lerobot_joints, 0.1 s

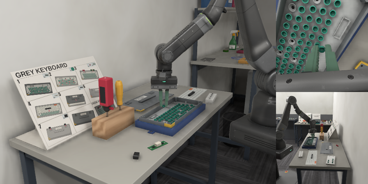R joints -52 34 96 0 50 97, 385 311 73, 0 0 -100, 70 72 0, 12. Torso joints 424. Base. Camera -374 1085 448, 74 -61 -28, -64 -77 -2
{"j1.pos": -52.1, "j2.pos": 34.3, "j3.pos": 96.0, "j4.pos": -0.4, "j5.pos": 49.7, "j6.pos": 96.8, "grip.pos": 11, "t1.pos": 423.8, "forward.pos": 0.0, "left.pos": 0.0, "turn_left.pos": 0.0}

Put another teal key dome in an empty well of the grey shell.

{"j1.pos": -58.8, "j2.pos": 35.0, "j3.pos": 96.1, "j4.pos": 0.0, "j5.pos": 48.8, "j6.pos": 103.1, "grip.pos": 9, "t1.pos": 423.8, "forward.pos": -0.1, "left.pos": 0.0, "turn_left.pos": 0.0}
